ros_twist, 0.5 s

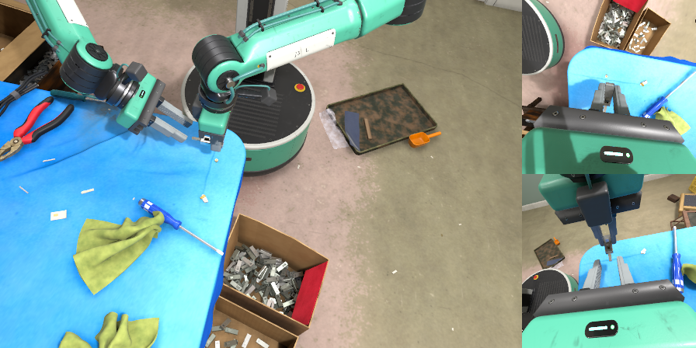R 701 -51 846, 0 82 -57, 100 -1 -1, 30. L 703 22 832, 0 0 -100, 100 0 0, 16. Camera 1188 130 1489, -55 -1 -84, -17 98 11

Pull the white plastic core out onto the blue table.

right_twist: {linear: {x: 0.005, y: 0.025, z: -0.030}, angular: {x: 0.00, y: -0.01, z: 0.02}}
right_gripper: {position: 0.030}
left_twist: {linear: {x: 0.000, y: 0.000, z: 0.000}, angular: {x: 0.00, y: 0.00, z: 0.00}}
left_gripper: {position: 0.000}
